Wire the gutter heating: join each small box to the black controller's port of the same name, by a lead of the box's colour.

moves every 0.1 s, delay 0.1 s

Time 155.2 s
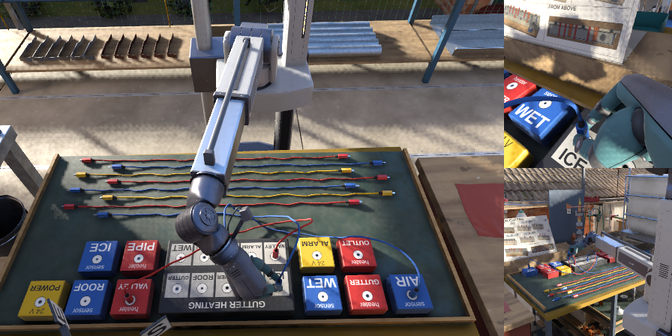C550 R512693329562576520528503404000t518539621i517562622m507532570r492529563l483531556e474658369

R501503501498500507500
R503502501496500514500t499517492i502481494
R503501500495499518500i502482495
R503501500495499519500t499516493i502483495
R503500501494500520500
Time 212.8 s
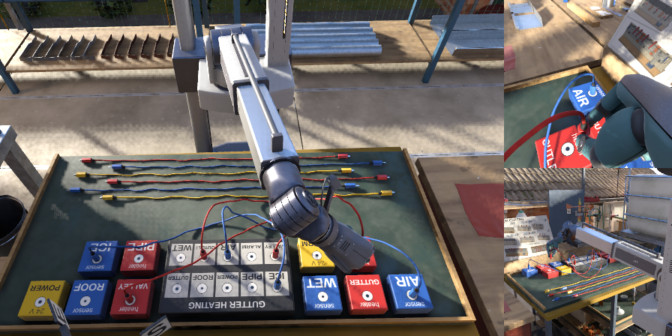C550 R556681343533582547572510431000t514541620i516563622m507532570r492529564l483531556e511644360

R499516500
R499506500500500500500
hold
hold
hold
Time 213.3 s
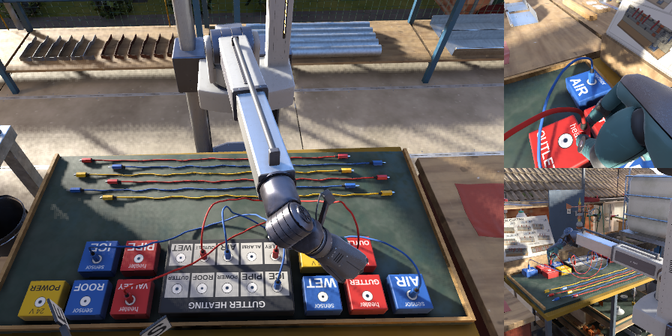C550 R556687343535581548572510431000t514541620i516563622m507532570r492529564l483531556e511648360

hold
R506503506
R513506512
R513509513
R510510510501500500500
R505508505
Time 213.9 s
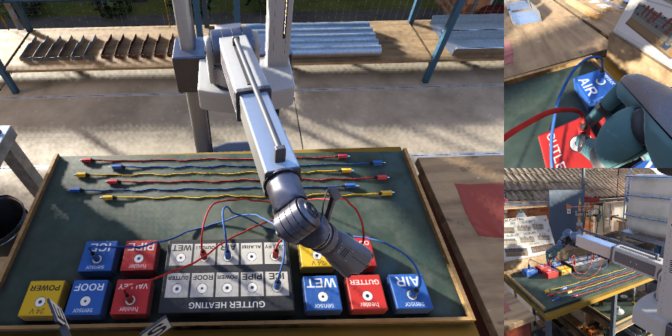C550 R561690348534581548572510431000t514541620i516563622m507532570r492529564l483531556e516651365

R501506501
R499504500
R499504500
R499503500
R499503499
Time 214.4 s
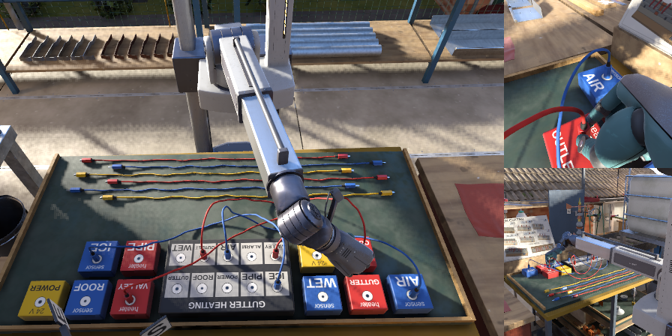C550 R562693349534581548572511431000t514541620i516563622m507532570r492529564l483531556e516653365

hold
hold
hold
hold
R499502500499500499500t504525487i505469488m500500499
R499504500t503521489i504473490
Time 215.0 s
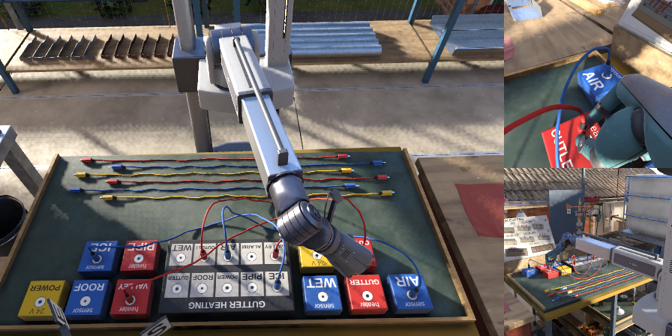C550 R562694349535581548572510431000t515541620i516563622m507532570r492529564l483531556e516654366

R499504500498500500500t503519491i504476492
R500503500496500502500t502517493i502478493
R501501501493499506500t501515494i499480494
R502500501490499509500t501514494i496482494
R501501501488499511500t503514494i502483495
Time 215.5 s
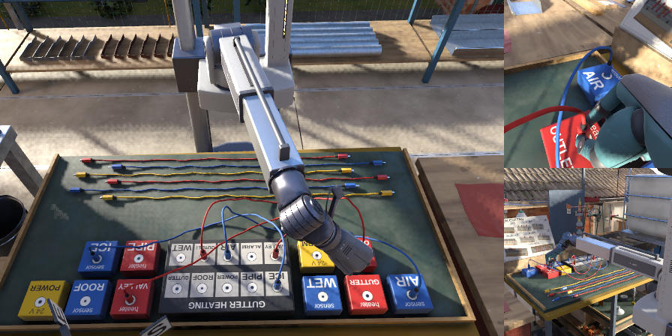C550 R562694349528588539572508431000t514540621i517562622m507532570r492529564l483531556e519651370

R501501501488499511500
R501501501488499511500i502484496
R501501501488499511500t502513495i501485496
R500501501492499507500
hold
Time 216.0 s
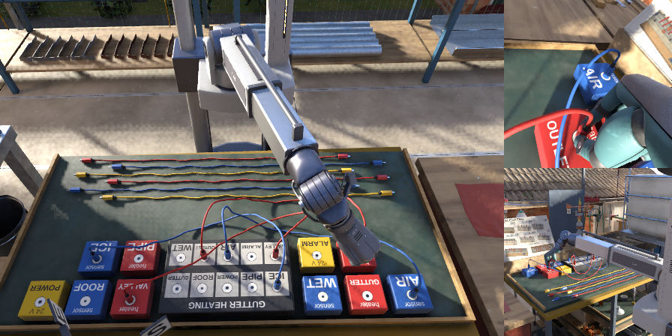C550 R562694349511597521572506431000t515539621i516562622m507532570r492529564l483531556e526647378

R498502499
hold
R498502498501500500500t502519492i502482495m500500501
R498503497506500498500t504529484i505470488m500500502r500501499l501500502
R497503496511500497500t506536478i507464483
R497505496507500496500t506536477i507464483m501500500l501500501
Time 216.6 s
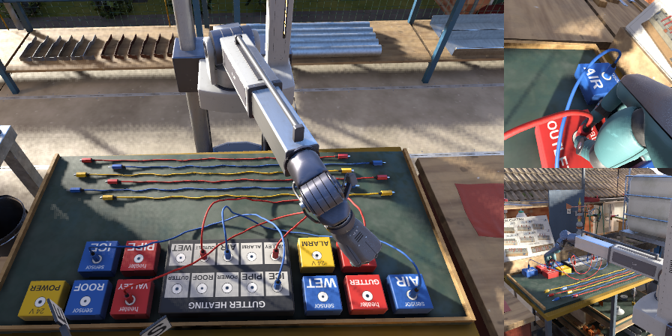C550 R562694349513595529573510432000t515540621i516562622m507532571r492529565l483531557e525647374

R497506498500501496500t506536477i507462482m500500499r500500498
R497508500497501497500t505535478
R497510500496500497500
R497510499496501496500
R498509500497503497500
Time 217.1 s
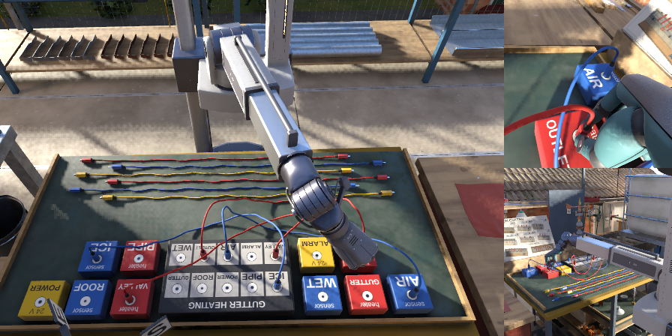C550 R562696349521595524572502431000t515540620i517562622m507532570r492529564l483531557e521651376

R498509500498509498500
R498509500499515499500t506534479i507461480
R498510500499517500500
R499510500499518500500
R499510501499518500500
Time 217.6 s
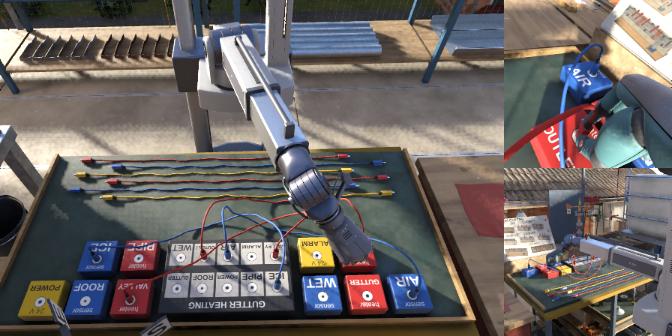C550 R562696349529594515553498415000t513541620i517562622m507532570r492529564l483531557e522652386

R499510500499517500500
R498510499500510500500
R498510499500504501500
hold
hold
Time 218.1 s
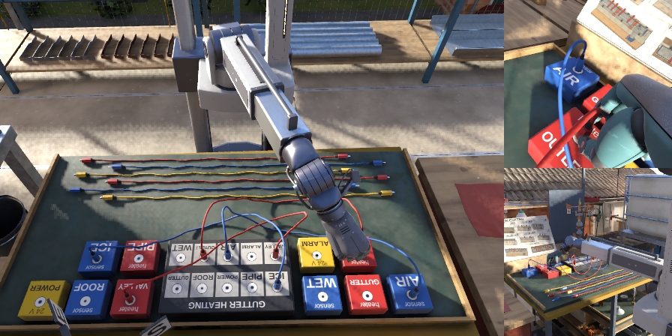C550 R562696349531595510539497408000t512541620i517562622m507532570r492529564l483531557e524653391

R498504499
R498500499
R498498499
R498497499
R498497499
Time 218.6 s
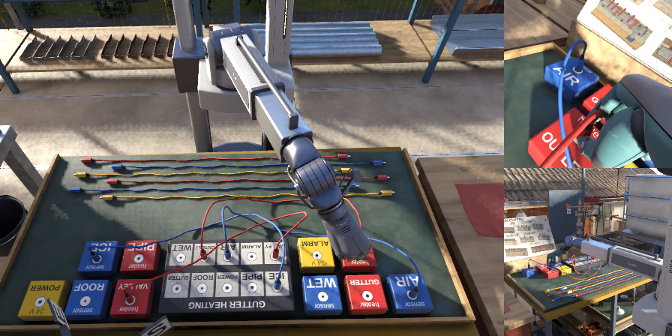C550 R562696349530595511539498408000t511541620i517562622m507532570r492529564l483531557e524652391

hold
hold
R498499499t505519491i503479493r500500499
R498500499t500501500i501500500r500500499l500500499
R498500498t500499500i499501500r499500500l499500500
R497498498i498501500r499500500l500500501
